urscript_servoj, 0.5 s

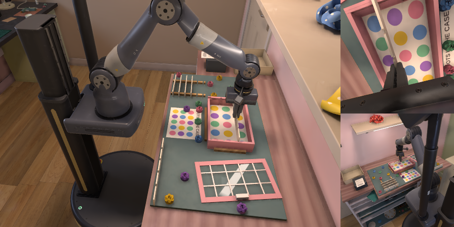R joints 3 46 72 1 62 86, 582 -27 79, -1 2 -100, -100 1 1, 3. Torso joints 500. Base. Camera 391 -794 734, -8 75 -66, 99 10 0
servoj([0.0607, 0.8078, 1.2570, 0.0209, 1.0865, 1.5081])
rq_move(248)
set_torso([0.500])
set_base([0.000, 0.000, 0.0000])

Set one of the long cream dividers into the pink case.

servoj([0.0603, 0.8183, 1.2648, 0.0212, 1.0675, 1.5078])
rq_move(247)
set_base([0.000, 0.000, 0.0001])
